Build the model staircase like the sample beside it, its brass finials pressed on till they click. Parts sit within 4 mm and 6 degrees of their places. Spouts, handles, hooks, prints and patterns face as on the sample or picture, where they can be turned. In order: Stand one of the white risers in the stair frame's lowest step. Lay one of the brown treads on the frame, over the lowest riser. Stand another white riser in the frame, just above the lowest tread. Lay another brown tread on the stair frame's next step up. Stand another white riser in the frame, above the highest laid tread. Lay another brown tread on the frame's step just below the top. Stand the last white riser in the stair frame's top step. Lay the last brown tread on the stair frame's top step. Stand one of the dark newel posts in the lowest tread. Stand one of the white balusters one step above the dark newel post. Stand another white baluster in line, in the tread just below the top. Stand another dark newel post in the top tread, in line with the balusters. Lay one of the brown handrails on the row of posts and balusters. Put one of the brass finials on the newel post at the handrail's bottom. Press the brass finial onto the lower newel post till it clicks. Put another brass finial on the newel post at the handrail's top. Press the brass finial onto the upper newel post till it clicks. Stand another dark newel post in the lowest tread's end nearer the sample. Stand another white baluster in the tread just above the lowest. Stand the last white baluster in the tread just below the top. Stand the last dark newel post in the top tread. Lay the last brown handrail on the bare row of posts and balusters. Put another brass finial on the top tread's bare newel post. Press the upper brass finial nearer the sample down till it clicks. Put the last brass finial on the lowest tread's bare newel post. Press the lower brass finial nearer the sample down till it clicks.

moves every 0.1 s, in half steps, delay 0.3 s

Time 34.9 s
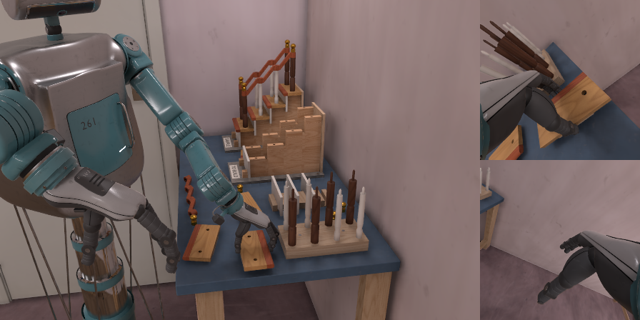C525 R463583362506600500599494487096t515488623i521606624m504606625e379570389 L507669482497600500401497485073t515500625i521412625m504411625e457608546

L487420573503552500500e535486615
L487432576504558501500
L491442574503562503500
L496448575503562503500
L500452577502562501500
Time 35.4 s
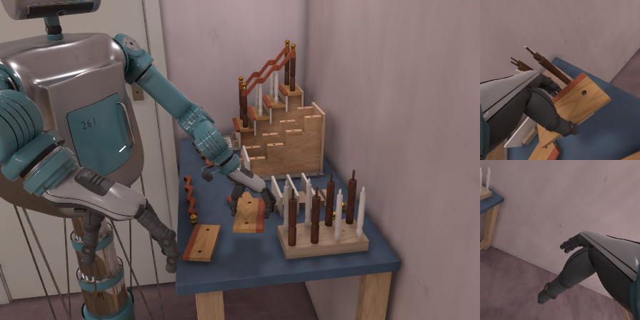C525 R463583362506600500599494487096t515488623i521606624m504606625e379570389 L504647495497600501401497513073t515500625i521412625m505411625e464608569

L503456576503564503500
L506460579503564503500
L507464580502562504500
L509468584502562504500
L511472586500562503500
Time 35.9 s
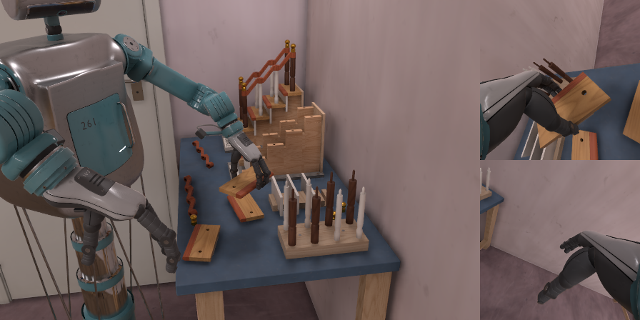C525 R463583362506600500599494487096t515488623i521606624m504606625e379570389 L503634515498600505423495564073t515500625i521412625m505411625e468597598

L513474586500562503500
L515478587500562503500
L512480587500562503500
L509484590500562503500
L508486589500562503500
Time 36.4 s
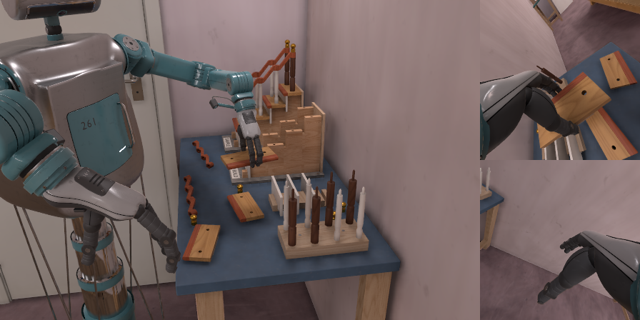C525 R463583362506600500599494487096t515488623i521606624m504606625e379570389 L505626537500600508471493595073t515500625i521412625m505411625e464582618

L507488590500562503500
L505490592500564503500
L504494593502564501500
L503494592502562501500
L501498594502562501500
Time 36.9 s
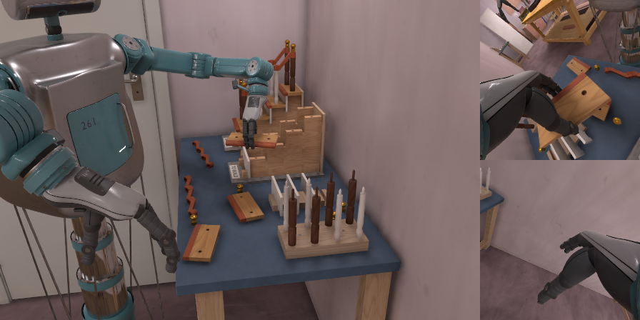C525 R463583362506600500599494487096t515488623i521606624m504606625e379570389 L507621560502600506526493596073t515500625i521412625m505411625e462575624

L500502592502562501500
L500508592503564503500e511486494
L500518592503562503500e508482497
L498536594502560501500e503490500
L497556590502556501500
